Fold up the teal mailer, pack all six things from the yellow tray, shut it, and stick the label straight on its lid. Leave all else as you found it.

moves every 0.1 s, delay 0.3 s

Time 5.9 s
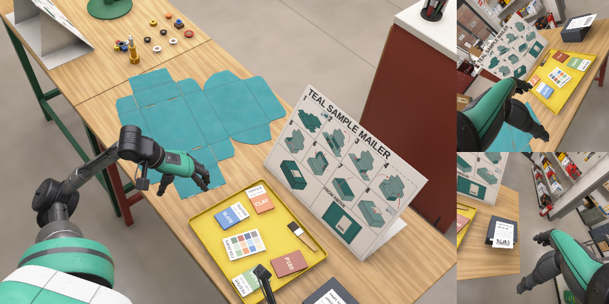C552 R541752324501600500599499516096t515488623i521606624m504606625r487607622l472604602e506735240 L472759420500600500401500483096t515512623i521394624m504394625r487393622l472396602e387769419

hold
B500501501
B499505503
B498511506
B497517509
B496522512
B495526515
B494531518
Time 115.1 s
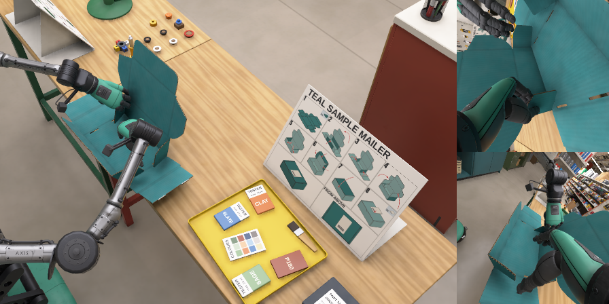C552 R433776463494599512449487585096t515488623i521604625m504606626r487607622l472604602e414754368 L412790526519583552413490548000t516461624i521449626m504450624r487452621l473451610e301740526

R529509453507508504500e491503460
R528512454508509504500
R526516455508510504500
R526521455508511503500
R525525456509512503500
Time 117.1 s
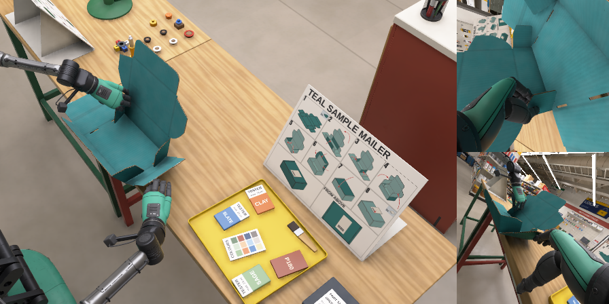C552 R447787431500585553500447585096t515488623i521604625m504606626r487607622l472604602e397752321 L412790526519583552413490548000t515461624i521449626m502450624r487451622l473451610e301740525

R481490522500510500500 L495511499503500496500
R482494520501510500500i501503499 L494512498504500495500
R484496518500509500500 L495512498504499495500
R485498516500508501500i501504499 L496512499503499496500
R486500516500509501500 L497512499503500497500
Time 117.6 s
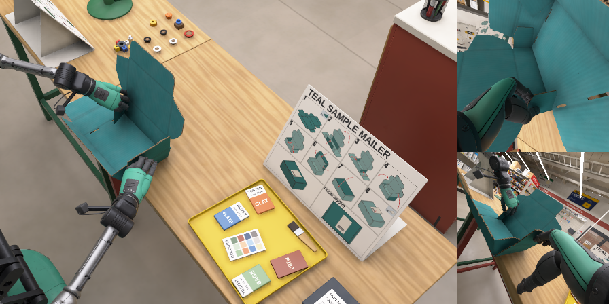C552 R436780443511584553516446583096t515488623i521604625m504606626r487607622l472604602e397747321 L411790525524579556412493548000t515461624i521449625m507450624r487451622l473451610e298741527

R484502517499510500500 L496513499503500496500
R483503518498512500500e507517514 L495513499504499495500
R487502515499511500500e506517513 L496513500503500496500
R495500508500506500500 L498512501501500498500t503471486i498517492m498506498e497503501
R500501503
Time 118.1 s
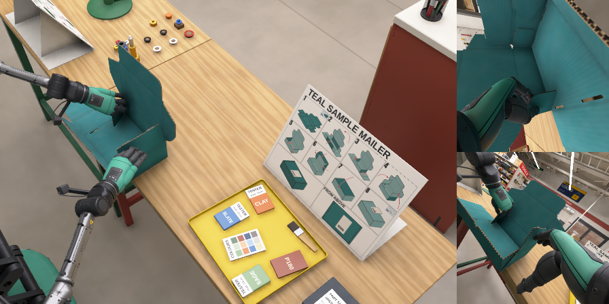C552 R427780451519585549531447579096t515488623i521607623m504606626r487607622l472604602e400753325 L409791523531571563412498547000t515461624i521449625m507450623r488452621l473451610e294745528

L500510503
Ri502500500
hold
Lt503472487m501507497r501504498
hold
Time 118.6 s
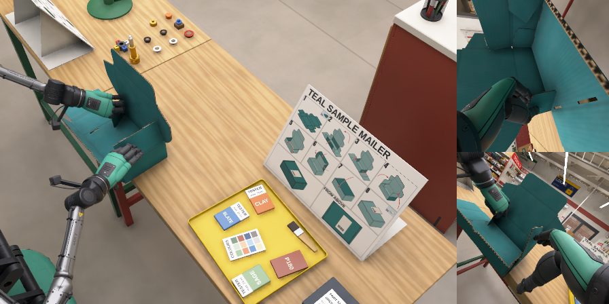C552 R426779453522585548535447577096t515487623i521607624m504606626r487607622l472604602e400755327 L409792523534569564412499547000t515461623i520448626m504450624r488452621l473451610e293745528

Ri501499500
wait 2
Ri501498501
Ri501496501
Ri501495502 Lm500508496r500503499
Ri501495501
Ri501495501
Ri501494502
Ri501493502
Ri501493502
hold
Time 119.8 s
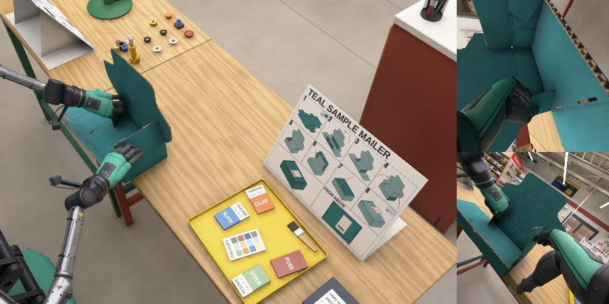C552 R426779453522585548536447577096t515487623i521601625m504606626r487607622l472604602e400755327 L409792523534569564412499547000t515461623i520448626m505450624r487451622l473451610e293745528

Ri501496501
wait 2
Ri500499500 Lt502472487m500508495
hold
Ri501500500
hold
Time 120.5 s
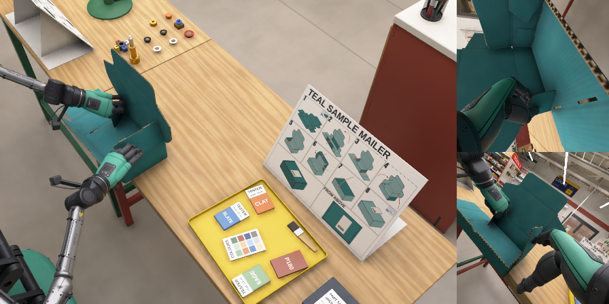C552 R426779453522585548535447577096t515488623i521595627m504606626r487607622l472604602e400755327 L409792523534569564412499547000t515461623i520448626m505450624r487451622l473451610e293745528

Ri501501500
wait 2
Ri501502500
hold
Ri501503499
Ri501506498 Lt501473487m501509495
hold
Ri501506498
Ri501504499 Lm499508496
Ri501502500
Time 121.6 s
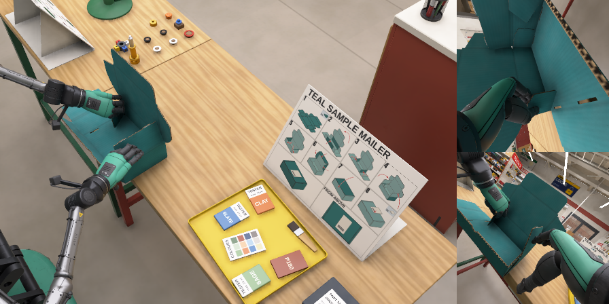C552 R426779453522585548535447577096t515488623i521597626m504606626r487607622l472604602e400755327 L409792523534569564412499547000t515461623i520448626m505450624r487452622l473451610e293745528

Ri501500500
hold
Ri501499500 Lt501473488m501509495
Ri501499501
Ri501498501
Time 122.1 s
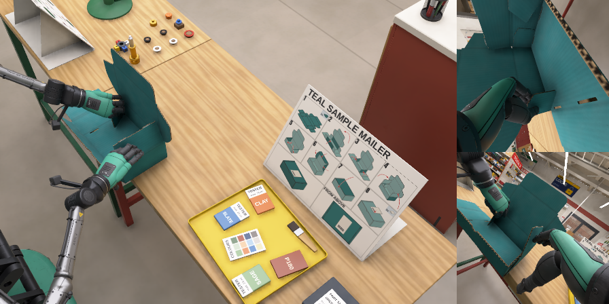C552 R426779453522585548535447577096t515488623i521599626m504606626r487607622l472604602e400755327 L409792523534569564412499547000t515461623i520448626m504450624r487451622l473451610e293745528

Ri501497501
Lm499508496
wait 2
R496502505499506502500 L501509504498500502500
R491503509499512504500t500502501i501497501m500499500r500499500l500499500
R489504511500515505500t500501501 L501509504498499502500
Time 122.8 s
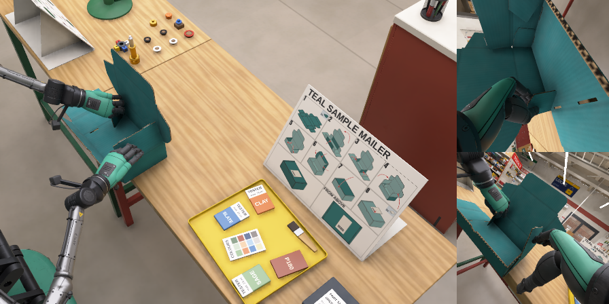C552 R426779453522585548535447577096t515488623i521597626m504606626r487607622l472604602e400755327 L409792523534569564412499547000t515461624i520448626m505450624r487451622l473451610e293745528

R490505511501514505500t500503501i501495501m500498499r500497500l500499501 L501509504497499503500
R492505511503512505500i501497501m500498500
R494505510504510503500t500503501i501500500r500498500 L501509503
R497505508504506500500t500503501i501504499r500497500l500497502 Lm500509495r501502499l498499500
R499505507503502498500t500508502i501503499m500498500r500494500l501495503
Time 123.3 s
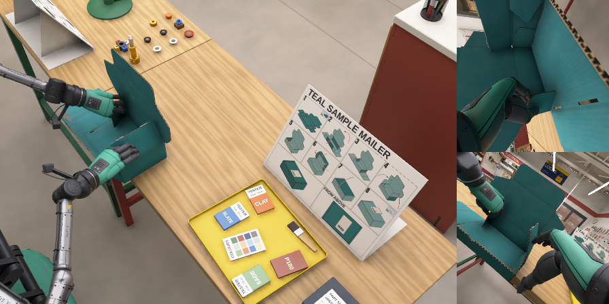C552 R421780456526585545555449566095t515489623i520595627m504604625r487604622l472603603e402766335 L409792524532571563412498547000t515461624i520448626m505450624r487452621l473452609e294744528

R501504507502501498500t500518503i501497500m500495500
R502503507502500498500t501529503i501489501m500492500r500496500
R502503507503499497500t501531501i501487501m500492500 Lm498508496r500502499
R502503506503499497500t502524499i501488500m500492500r500498500l500499501
R502503506502499497500t501515497i501490500r500496500l500497502
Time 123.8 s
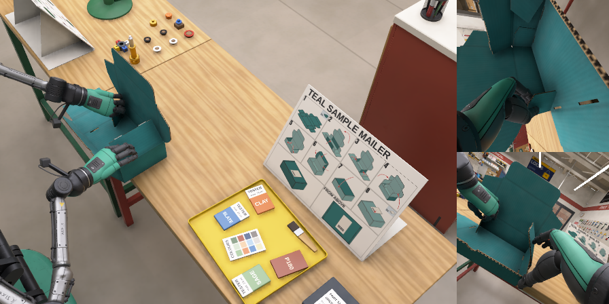C552 R421781459531582549560444557081t515501626i519593627m504600625r487598622l472598606e401772338 L409792524532571563412498547000t515461624i520449626m507450624r488452621l473452609e294744528

R502503505502499497500t501504498i501493499r500495500l500495502 Lm500510494l498499500
R503504505503498497500t501513494i501479497m500481499r500491500l500492503
R504503505503497497500t501510495i501483498m500482499r500490500
R504503504503496497500t500504497i501488498m500489499r500493500l500495501 Lm503512493l498499501
R503503504503496497500t500489501i501504500m500504500r500498500
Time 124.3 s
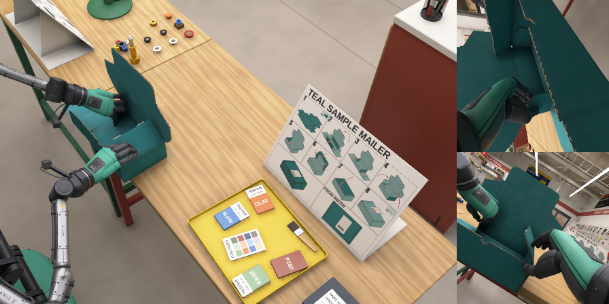C552 R421782462535577554555437555050t515523626i520584627m504591626r488593622l473594607e399774338 L409792524532571563412498547000t514461624i520448626m503450624r487452621l473452609e294744528

R502503503502498498500t500482502i501511500m500510501r500501500
Rt500482501i501513500l500501500 Lm500509495r501502500
Ri501510500m500505500
Rt500495500i501506500
Rt500499500i501504500
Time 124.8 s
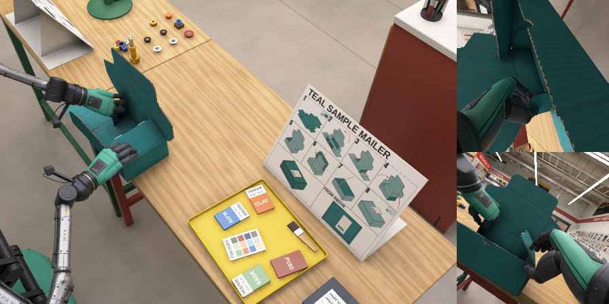C552 R422782463536572559549432554051t515515625i520581626m504583625r488586622l473588609e398774336 L409792524532571563412498547000t514461624i520449626m506450624r487452621l473451609e294744528

Lt503472487m501510494r500503499l497499500
Ri501500500
R501501502t500502500m500498500r500498500l500498500
R501502503497496502500i500499500m500499500
R501503504494493503500t501508500i500495500m500498500l500498500
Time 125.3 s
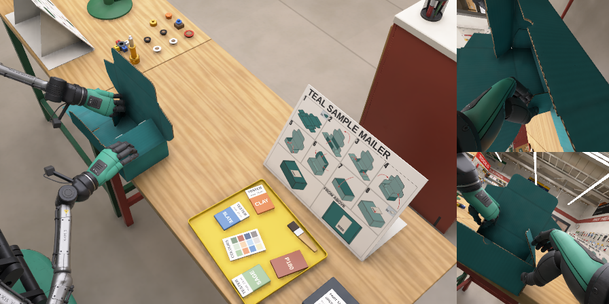C552 R423782463536572559549432554065t515508624i521589625m504586625r488586622l472589609e398774336 L409792524532571563412498547000t514461624i520448626m504450624r487452622l472451609e294744528

R501503504492491503500t501515499i500491500m500496500
R501503504492491504500t501517498i500489500m500495499r500498500l500498500
R501503504490491504500t500514498i500489500m500494499
R500503505488490504500t499491500i501496500m500501500
R501503506487490504500t499487501i501498500
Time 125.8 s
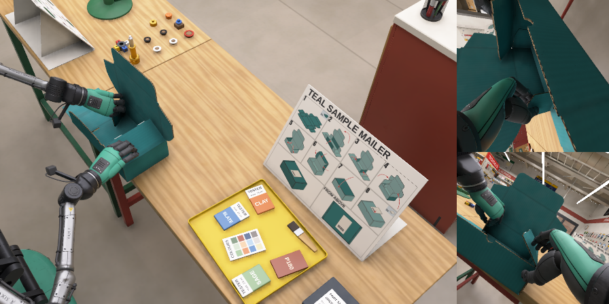C552 R422783464527578556546438564051t516518624i520586625m504582625r488584622l473586609e401769337 L409792524532571563412498547000t514461624i520449626m505450624r487452622l472451609e294744528

R500504506487490504500i501498500m500501501r500498500l500498500 Li499518491l496498501
R500505506486491504500t500495500i501499500m500501500r500499500l500499500e511486515
R499506506485492503500t501500500m500500501l500501500
R499507506485493502500i500501500r500501500l500501500
R499509506485493503500t500502500m501499501
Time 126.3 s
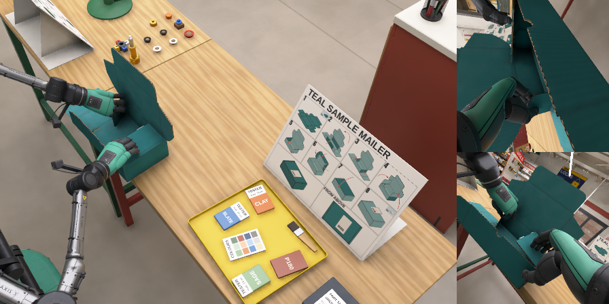C552 R422784465513590541537457582056t514510624i521580625m504582625r488582622l473583609e407760342 L409792524532571563412498547000t514461624i520449626m505450624r487452622l472451609e294744528

R500508505486494504500
R500508504487496504500r500499500
R501508503487497504500m500499500
R501508503487498504500
R502508503488499504500r500497501
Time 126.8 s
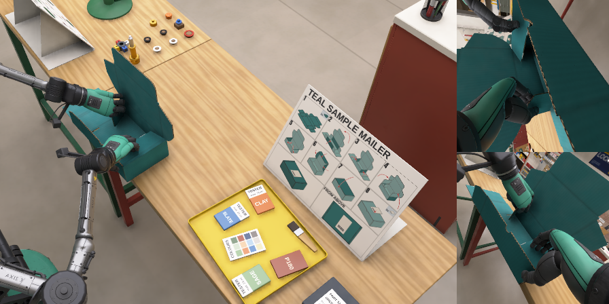C552 R421786467506598519527481594054t515512624i521581625m504581625r488584621l473584609e412758353 L409792524532571563412498547000t514461624i520449625m505450624r487452622l472451609e294744528

R502508502488500504500
R502507502488500503500
R502506502488500503500r499497500
R502505502492500502500
hold
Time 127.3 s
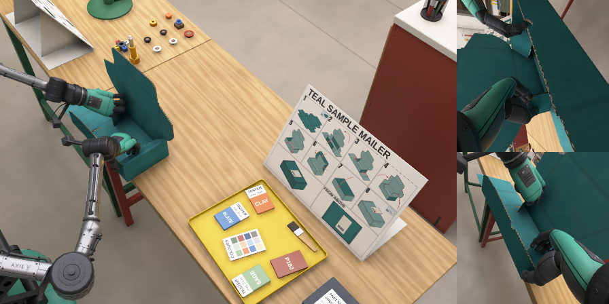C552 R421789467499600497525503597054t515512624i521581625m504581625r488583622l473584609e414756364 L409792524532571563412498547000t514461624i520449625m505450624r487452622l472451609e294744528

R501502500499500501500
hold
hold
R502501498500498500500t500499500i500502500m500502500r501500500l500501500
R502501496500495500500t500498500i500503500m500503500r500502500l500502500
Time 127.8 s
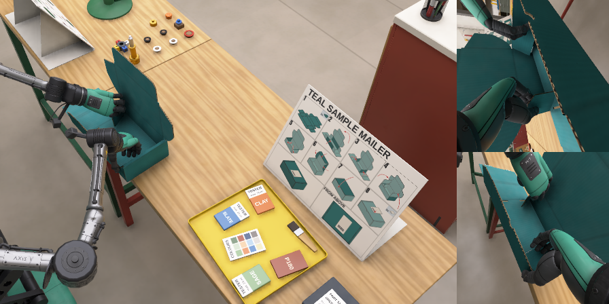C552 R421790468497599488524512596054t515512624i521581625m504581625r487582622l473584609e414755367 L409792524532571563412498547000t514461624i520449625m505450624r487452622l472451609e294744528

R503501495501492500500t500494500i500506500m500506500r500505500l501502501
R504502494501490500500t500498500i500502500m500502500r499502500l500502500
R505503493502487500500t500494500i500505500m500505500r499506500l500503500
R506503494502485501500t500498500i500501500m500502500r499503500
R507504496502483501500t500497500i500503500m500503500r499505500l499505498
